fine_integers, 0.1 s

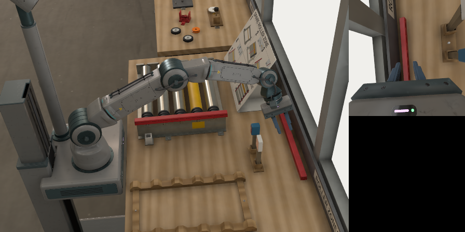R 814 18 96, 31 -34 -89, -95 -1 -33, 34. Base. Camera 392 -1305 1367, 0 75 -66, 100 -6 -7
81401,1819,9623,20928,-22030,7439,3353,0,0,0

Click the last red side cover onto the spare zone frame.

82449,1332,8457,20754,-22242,7526,3353,1,0,-4
